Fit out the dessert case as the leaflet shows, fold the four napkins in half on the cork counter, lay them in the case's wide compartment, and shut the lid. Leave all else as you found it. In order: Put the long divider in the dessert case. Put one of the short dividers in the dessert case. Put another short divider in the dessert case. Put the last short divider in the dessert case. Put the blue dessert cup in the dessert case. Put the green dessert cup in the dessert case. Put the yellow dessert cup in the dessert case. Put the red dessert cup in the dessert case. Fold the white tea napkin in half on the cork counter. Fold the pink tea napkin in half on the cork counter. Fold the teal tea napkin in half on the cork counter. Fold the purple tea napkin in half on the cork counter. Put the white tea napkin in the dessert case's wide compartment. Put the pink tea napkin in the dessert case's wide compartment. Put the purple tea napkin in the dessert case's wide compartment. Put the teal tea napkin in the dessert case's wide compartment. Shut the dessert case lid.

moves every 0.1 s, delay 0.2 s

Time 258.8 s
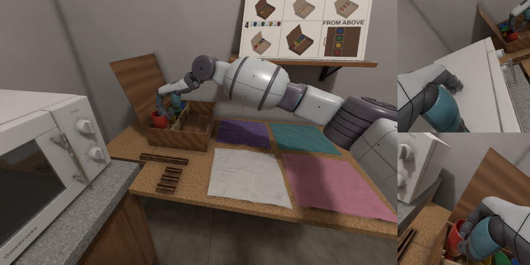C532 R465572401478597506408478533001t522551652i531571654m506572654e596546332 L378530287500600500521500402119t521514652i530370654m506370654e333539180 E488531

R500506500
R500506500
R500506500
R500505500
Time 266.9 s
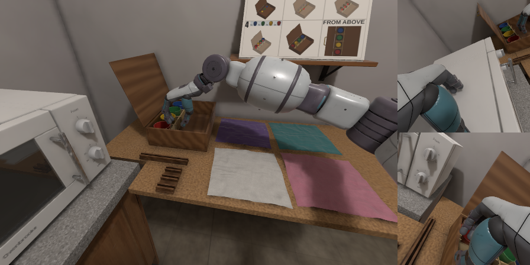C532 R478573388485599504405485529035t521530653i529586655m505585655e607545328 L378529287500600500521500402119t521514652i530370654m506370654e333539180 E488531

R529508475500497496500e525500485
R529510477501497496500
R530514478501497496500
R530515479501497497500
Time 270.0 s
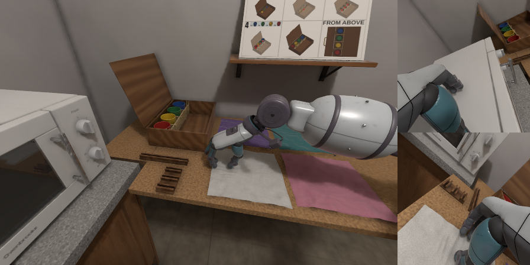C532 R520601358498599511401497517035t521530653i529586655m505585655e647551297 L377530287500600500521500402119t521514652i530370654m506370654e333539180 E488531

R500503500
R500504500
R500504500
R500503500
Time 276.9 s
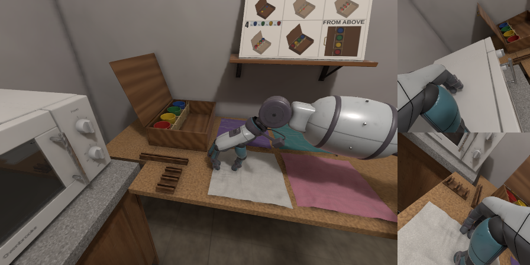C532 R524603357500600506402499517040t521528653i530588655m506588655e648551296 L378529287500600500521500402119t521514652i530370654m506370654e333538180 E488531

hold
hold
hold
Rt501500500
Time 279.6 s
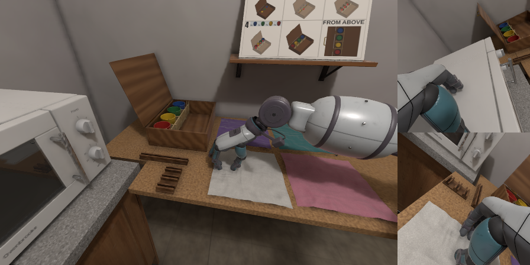C532 R524603357500600505402499518030t521533653i530582654m506584655e647551296 L378529287500600500521500402119t521514652i530370654m506370654e333538180 E488531

Rt500496501i500506501
Ri500506501
Ri500506501
hold
Rt500495501
Rt500499501i500502501m500498500
Rt500504500i500496500m500495500
Rt500505500m500495500
Rt500506500i500494500m500495500
Rt500507500i500494500m500495500
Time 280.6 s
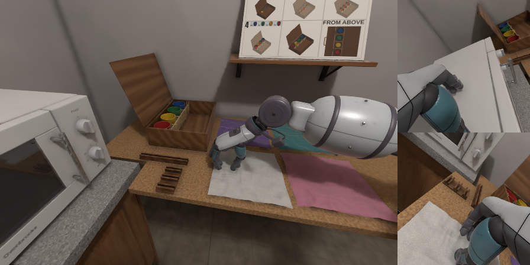C532 R524603357501600505402500518029t521533654i530583655m506582655e647551296 L378529287500600500521500402119t521514652i530370654m506370654e333538180 E488531

Rt500508499i500493499m500495500
Rt500507499i500491499m500494500
Rt500506499m500494499
Ri500492499m500494500
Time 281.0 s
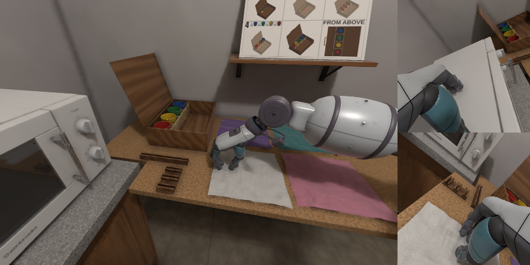C532 R524602357500600505402499518017t521540654i530581655m506575655e648551296 L378529287500600500521500402119t521514652i530370654m506370654e333538180 E488531

Rt500504500i500490499m500495500
Rm500495500
Rt500503500i500489498
Rt500504500i500487498
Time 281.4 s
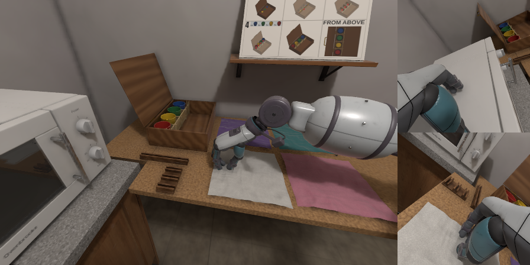C532 R523602358499600505402498518007t521545653i530579657m506568655e648551296 L378529287500600500521500402119t521514652i530370654m506370654e333538180 E488531

Rt500504500i500487498
Rt500504500i500487498
Rt500502500i500489497m500498500
Rt500505498i500487496m500496499
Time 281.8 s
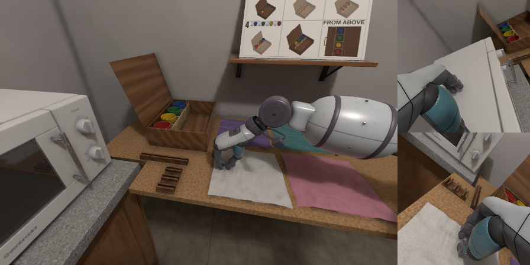C532 R523602358499600505402498518001t522549653i530576657m506565654e648551296 L378529287500600500521500402119t521514652i530370654m506370654e333538180 E488531

Rt501507497i500486495m500495498
Rm500496499
hold
hold
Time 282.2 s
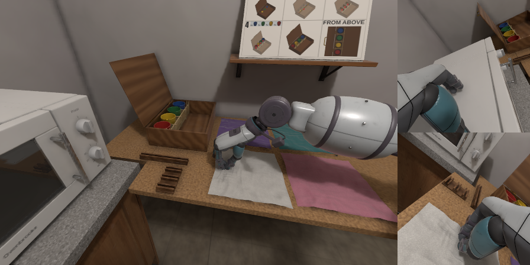C532 R523602358499600505402498518000t522553652i530568656m506562654e648551296 L378529287500600500521500402119t521514652i530370654m506370654e333538180 E488531

R502501500t500504499
Ri499493497m500499499
R502499500t500503499i499494498
R501497500i499495499
R501496500t500494501i500504501m500509502
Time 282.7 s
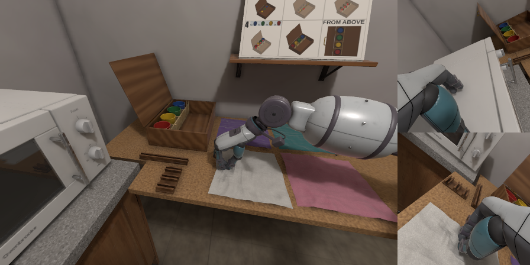C532 R524602357500600505402499518000t522552652i530566655m506561654e647551296 L378529287500600500521500402119t521514652i530370654m506370654e333538180 E488531

R501497500499500500500t500478502i500520501m499527502
R502499499t500467501i500533500m500537501
R503500499499500500500t500470500i500526500
R503500499498500500500i500517499m501516499
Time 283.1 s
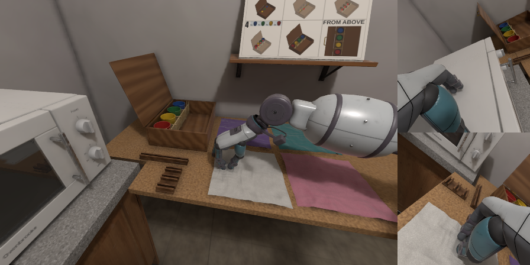C532 R524601357500600505402500518005t522545653i530571656m506571655e648551296 L378529287500600500521500402119t521514652i530370654m506370654e333538180 E488531

R503499500
R502500500499500501500i500503499
R502500500
hold
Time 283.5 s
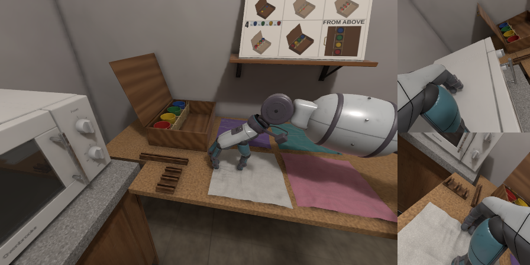C532 R526601357500600503402500518064t521516653i530600655m506601655e648551295 L378529287500600500521500402119t521514652i530370654m506370654e333538180 E488531

hold
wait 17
R500501500
R500504500
R500506500500499501500
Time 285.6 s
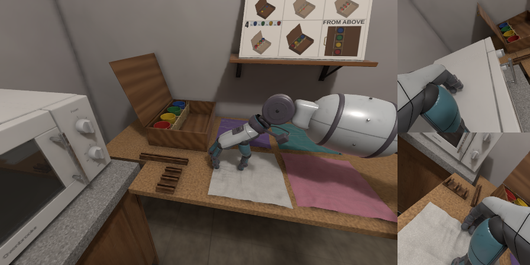C532 R526601357499600502402499518065t522515653i530600655m506601655e648551295 L378529287500600500521500402119t521514652i530370654m506370654e333538180 E488531

R500507500
R500506500500500501500
hold
hold
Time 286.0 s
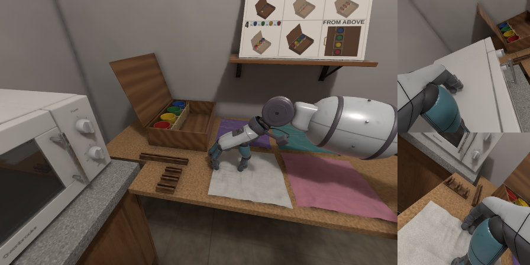C532 R526603357499600502401498517065t522515653i530600655m506601655e648552295 L378529287500600500521500402119t521514652i530370654m506370654e333538180 E488531

R501504501
hold
hold
hold
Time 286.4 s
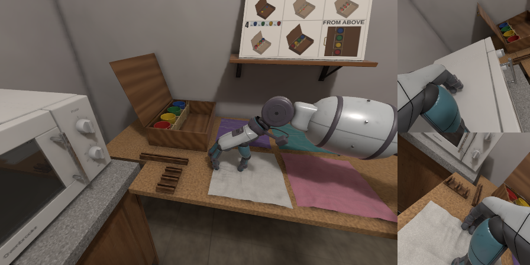C532 R526603357499600502402499517065t521515653i530600655m506601655e648552295 L378529287500600500521500402119t521514652i530370654m506370654e333538180 E488531

hold
Rt500499500
hold
R500503500
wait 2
Rt500504500i500496500m500496500
Rt500507500i500493500m500493500
Rt500511500i500490500m500490500
Rt500512500i500489500m500489500
Rt500512500i500495500m500495500
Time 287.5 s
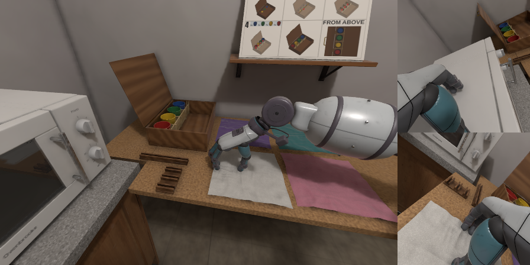C532 R526603357499600502402499517061t521516653i530597655m506597655e648552295 L378529287500600500521500402119t521514652i530370654m506370654e333538180 E488531

Rt500512500i500495500m500495500
Rt500504499m500498499
Rt501507499i500495499m500497499
R499504501t501508499i500496499m500497499
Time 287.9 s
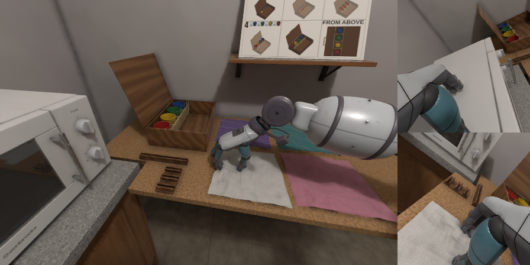C532 R526603357499600502402499517048t521520654i530588655m506588655e648552295 L378529287500600500521500402119t521514652i530370654m506370654e333538180 E488531

hold
hold
hold
R499502501500500501500i500499500
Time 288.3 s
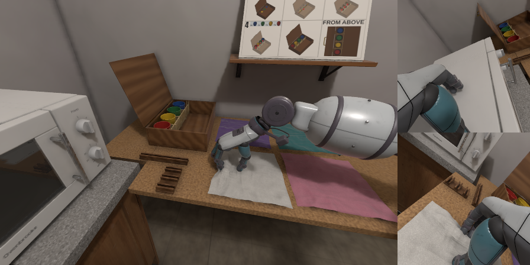C532 R526603357499600502402499517043t521520653i530583654m506584654e648552295 L378529287500600500521500402119t521514652i530370654m506370654e333538180 E488531

hold
R499503500t500507499i500499500m500499500
R499503500t500507499i500498500m500498500
hold
hold
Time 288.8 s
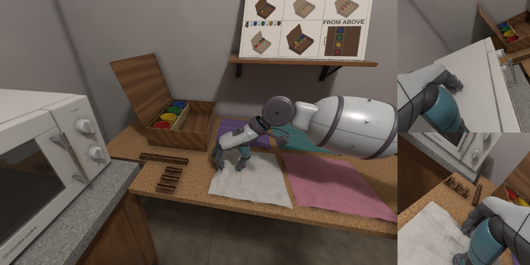C532 R526603357499600502402499517039t522523653i530582654m506584654e648552295 L378529287500600500521500402119t521514652i530370654m506370654e333538180 E488531

Ri500499500m500499500
Rt500507499
Rt500508499i500498500m500499500
Rt500509499m500499500
Ri500498500m500498500
Ri500498500
Rt501508499
Rt501508499i500498499m499498500
Rt501508499
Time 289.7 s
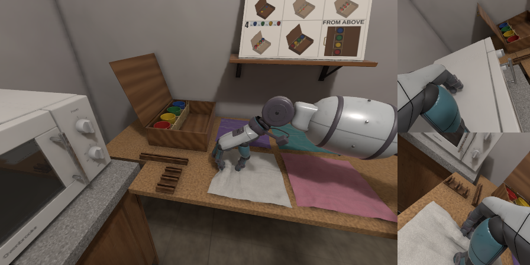C532 R526603357499600502402499517032t521526653i530578654m506580654e648552295 L378529287500600500521500402119t521514652i530370654m506370654e333538180 E488531

hold
Ri500499500m500499500
Rt500507499
hold
R499502500t501510499i500497500m500498500
Rt501511499
Ri500496500m500498500
Rt501509498i500496499m500497499
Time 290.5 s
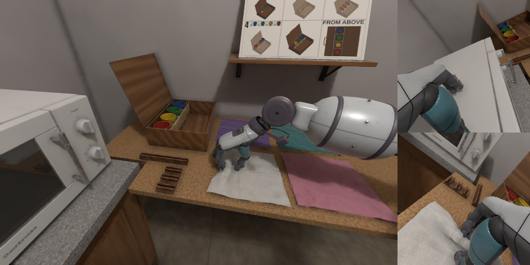C532 R526603357499600502402499517025t521531653i530575653m506577654e648552295 L378529287500600500521500402119t521514652i530370654m506370654e333538180 E488531

R499501500500500501500t501508498i500496499m500496499
hold
Ri500498500
Rt500502500
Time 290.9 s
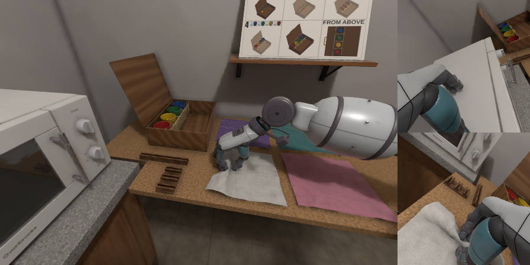C532 R526603357499600502402498517012t522540651i530570653m506574653e649552294 L378529287500600500521500402119t521514652i530370654m506370654e333538180 E488531

Ri500498500m500499500
Rt500502500m500498500
Rt500502500i500498500
Rt500502500i500498500m500498500
Rt500502500i500498500m500498500
Ri500498500
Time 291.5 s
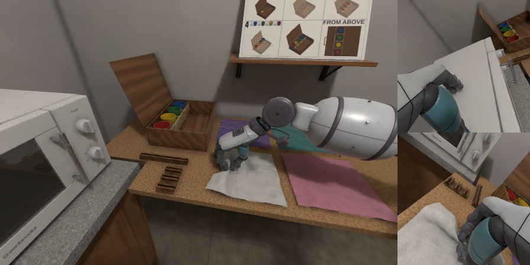C532 R526603357498600502402498517005t523544651i530567653m506571653e649552294 L378529287500600500521500402119t521514652i530370654m506370654e333538180 E488531

Rt499502500i500497500m500498501
Rt499502500
Rt500503500i500497499m500498500
Rt500504499i500496499m500497499
hold
Rt500504499
R500501500i499496499m500498500
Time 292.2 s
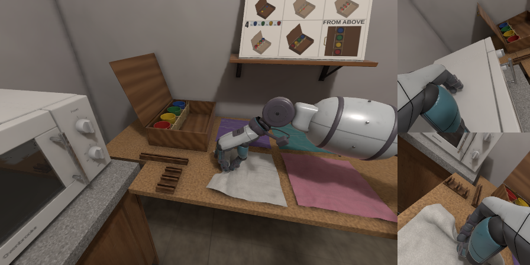C532 R526603357498600502402498517000t522547651i530565653m506567653e649552294 L378529287500600500521500402119t521514652i530370654m506370654e333538180 E488531

hold
Rt500505499i499495499
hold
Rm500499500
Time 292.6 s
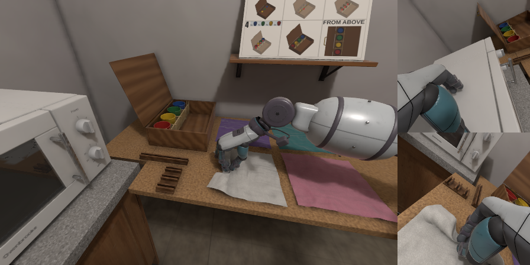C532 R526603357498600502402498517000t522546651i529564654m506564653e649552294 L378529287500600500521500402119t521514652i530370654m506370654e333538180 E488531

R501500501t501509497i500493497m501497499
R501499501t501510497
R501497500i500492497
R501495500t501510497m500499500
R501494500
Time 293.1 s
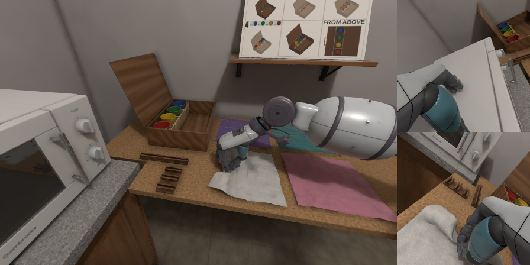C532 R526603357498600502402498517000t522547652i530564654m506562652e649552294 L378529287500600500521500402119t521514652i530370654m506370654e333538180 E488531

R501494500
R502494499t501510497m500499500
R502493499500500501500
R503491499500500502500
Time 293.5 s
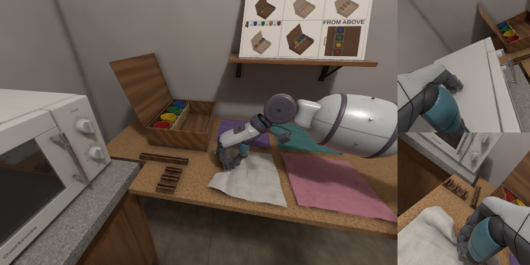C532 R526600357498600502402498517000t522547652i530564654m506562653e649551294 L378529287500600500521500402119t521514652i530370654m506370654e333538180 E488531

R503491499500500503500m500498499
R504490499
R504490499501500502500
R504490499501500503500t501511497
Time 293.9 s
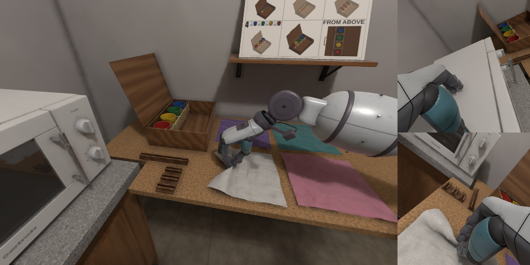C532 R528597357495600502402495517000t522547652i530564654m506561653e650551292 L378529287500600500521500402119t521514652i530370654m506370654e333538180 E488531

R504491499500500503500
R504491499500500503500i500491497
R503492500
R502495500
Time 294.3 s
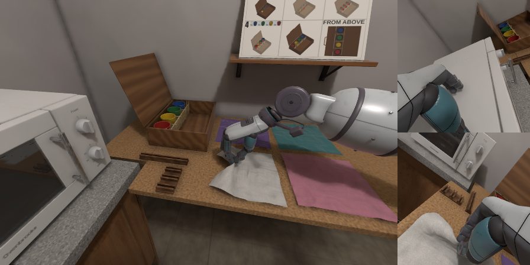C532 R529592356492600503402491517000t522548652i530564654m506561653e652550290 L378529287500600500521500402119t521514652i530370654m506370654e333538180 E488531

Ri499491496
hold
R500500500m500498500
hold
hold
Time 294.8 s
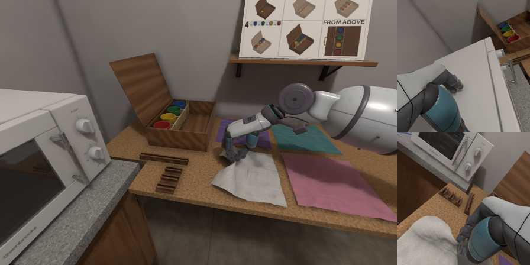C532 R530591356490599503402490517000t522548652i530564654m506561653e653549289 L378529287500600500521500402119t521514652i530370654m506370654e333538180 E488531

Ri499490497m500498499
R500500500500500501500t501511497
R502498500501500502500
R505496499501500503500t501512496i499490496m500498499
R507493498501500505500t501513496m500497499
R509491498501500506500
